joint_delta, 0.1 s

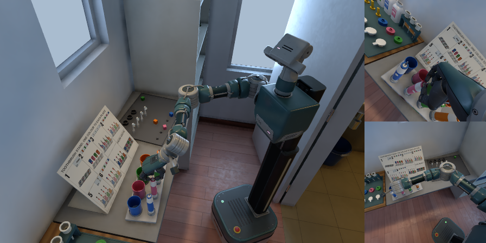R joints 85 12 -87 78 48 -84 79, 656 55 144, 0 0 -100, 98 -21 0, 7, tips 18 31 107, 18 61 108, 7 44 68, -10 42 60, -22 40 54. Torso joints 714. Base. Camera 749 643 1002, -26 -70 -66, -94 33 2

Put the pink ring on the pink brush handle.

R500500500500500500500502t500498500i500501500m500500499r500500500l500500500 B500500500
